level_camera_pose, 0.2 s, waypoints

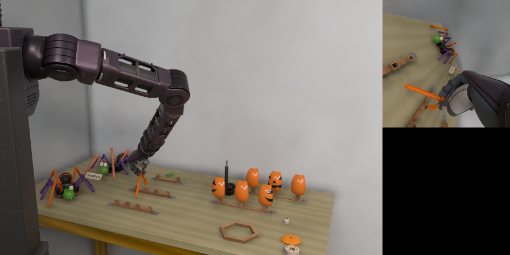R -189 511 1349, 17 89 42, -92 0 39, 6, tips 12 27 104, 20 46 105, 5 45 105, -9 34 50, -18 34 45. Base. Camera 611, 0 24 97, 100 0 0
R453628587517589542408500539006t500500500i500500500m500500500r500500500l500500500 B500500500

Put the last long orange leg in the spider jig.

R453625587517589542408500539000t501507498i499496499m500497499r500501499
